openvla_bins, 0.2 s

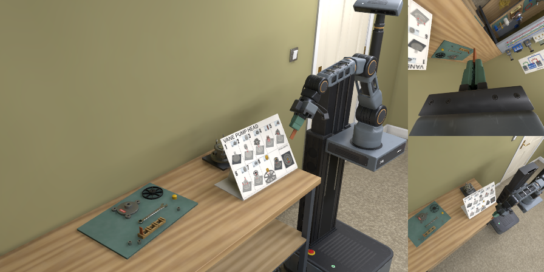R 364 -41 1660, -46 89 -2, 38 18 -91, 3. Base. Camera 1097, -2 -90 -43

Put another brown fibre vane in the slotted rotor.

128 127 128 128 128 128 0 107 128 131
